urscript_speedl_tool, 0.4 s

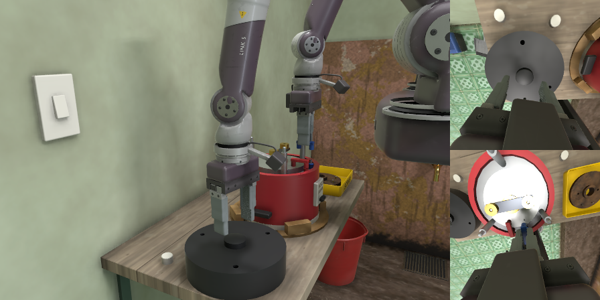R 193 197 834, 1 100 1, 52 -1 86, 10. L 10 299 609, 0 100 1, 70 -1 71, 64. Base. Camera 402, -1 25 97, 100 3 0

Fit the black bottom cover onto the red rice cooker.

speedl(in_tool([-0.001, 0.002, 0.000, 0.00, 0.00, 0.00]), a=5) # right
rq_move(255) # right
speedl(in_tool([-0.001, 0.001, 0.007, 0.00, 0.00, 0.00]), a=5) # left
rq_move(80) # left
set_base([0.000, 0.000, 0.000])
